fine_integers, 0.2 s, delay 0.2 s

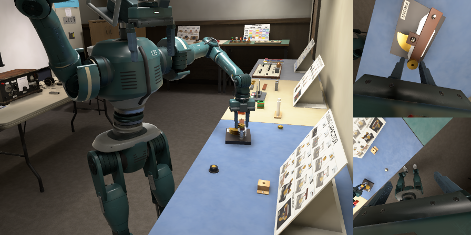R 393 -137 511, 0 0 -100, 0 -100 0, 110. L 223 465 92, 1 -1 -100, 67 75 0, 38. Base. Camera 1083 -634 631, -73 60 -34, 65 76 -4
39316,-13725,51061,-31411,-9,-21,11000,22318,46459,9247,11175,29247,-55,3778,0,0,0

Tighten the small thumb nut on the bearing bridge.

39339,-13746,50975,-31413,-6,-11,11000,22358,46503,9225,-2699,31253,-111,3777,-1,5,0
